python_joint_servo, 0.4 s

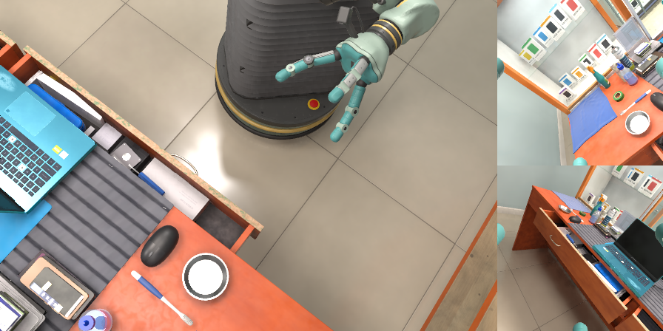R joints 49 34 -6 109 -92 96 -146, 451 -125 401, 2 99 -12, 100 -2 -2, 142, tips 0 -82 147, 71 41 147, -71 41 147. L joints 145 10 55 126 65 131 98, 207 619 589, 79 60 -14, 56 -79 -23, 142, tips 0 82 147, 71 -41 147, -71 -41 147. Torso joints 195. Camera 438 941 1321, -13 -29 -95, -99 14 9
right.servo_j([0.851, 0.594, -0.113, 1.894, -1.609, 1.675, -2.549])
right.gripper.move(0.142)
right.move_thumb(0.000, -0.082, 0.147)
right.move_index(0.071, 0.041, 0.147)
right.move_middle(-0.071, 0.041, 0.147)
left.servo_j([2.530, 0.182, 0.963, 2.201, 1.130, 2.289, 1.710])
left.gripper.move(0.142)
left.move_thumb(0.000, 0.082, 0.147)
left.move_index(0.071, -0.041, 0.147)
left.move_middle(-0.071, -0.041, 0.147)
torso.move(0.195)

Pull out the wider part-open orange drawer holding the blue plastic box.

right.servo_j([0.851, 0.594, -0.113, 1.892, -1.608, 1.676, -2.550])
left.servo_j([2.514, 0.175, 0.993, 2.214, 1.149, 2.273, 1.634])
left.gripper.move(0.124)
left.move_thumb(0.000, 0.069, 0.147)
left.move_index(0.060, -0.034, 0.147)
left.move_middle(-0.060, -0.034, 0.147)
